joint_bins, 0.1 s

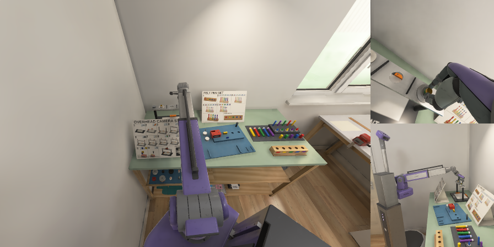R joints 44 97 198 -4 -60 6, 621 -541 1061, 0 0 -100, 65 -76 0, 0, tips 16 33 122, 16 59 122, 7 33 70, -8 29 65, -17 31 57. Torso joints 683. Base. Head -49 44. Camera 11 107 1667, 48 -54 -69, -75 -66 0

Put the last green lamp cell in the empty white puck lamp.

128 127 128 128 129 128 0 128 128 128 128 128 128 128 128 128 128 128 128 128 128 128 128 128 128 128 128 128
